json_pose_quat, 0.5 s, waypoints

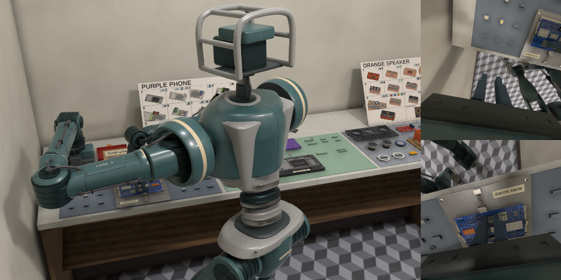R 396 108 27, 1 -1 -100, 50 87 0, 13. L 398 332 156, -1 0 -100, -50 -87 0, 18. Base. Camera -716 888 953, 61 -63 -48, -71 -70 1
{"right": {"position": [0.396, 0.108, 0.027], "rotation": [0.003, 0.256, 0.967, -0.003], "gripper": 0.013}, "left": {"position": [0.398, 0.332, 0.156], "rotation": [0.001, 0.967, -0.257, -0.005], "gripper": 0.018}, "base": [0.000, 0.000, 0.000]}

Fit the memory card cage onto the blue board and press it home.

{"right": {"position": [0.395, 0.108, 0.025], "gripper": 0.016}}
